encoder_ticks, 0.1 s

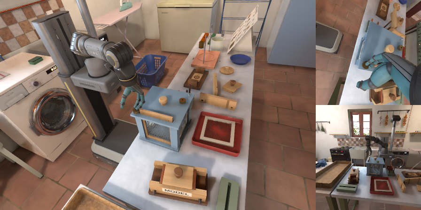R joints 55 62 63 43 -47 93 -76, 493 -297 227, -27 -46 -85, 44 72 -53, 50, tips 13 8 105, 20 70 106, 6 71 105. Torso joints 571. Base. Camera 831 -668 659, -37 64 -67, 90 42 -10
2669,2757,2762,2532,1508,3102,1181,50,13,8,105,20,70,106,6,71,105,571,0,0,2048

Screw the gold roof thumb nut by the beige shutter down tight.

2680,2761,2758,2559,1509,3078,1204,50,12,8,105,20,71,105,6,72,105,571,0,0,2048
